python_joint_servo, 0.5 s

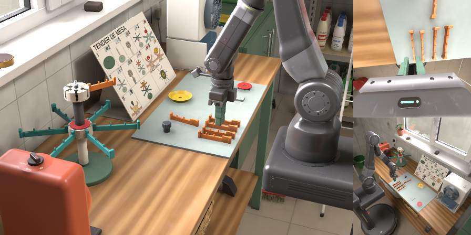R joints 1 31 123 0 26 1, 351 -69 93, 0 0 -100, -4 -100 0, 18. Torso joints 537. Base. Camera 2 1255 859, 31 -82 -49, -94 -35 1
arm.servo_j([0.015, 0.538, 2.145, 0.003, 0.458, 0.018])
arm.gripper.move(0.018)
torso.move(0.537)
base.move(0.000, 0.000, 0.000)

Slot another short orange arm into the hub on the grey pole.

arm.servo_j([0.032, 0.630, 2.169, 0.005, 0.340, -0.026])
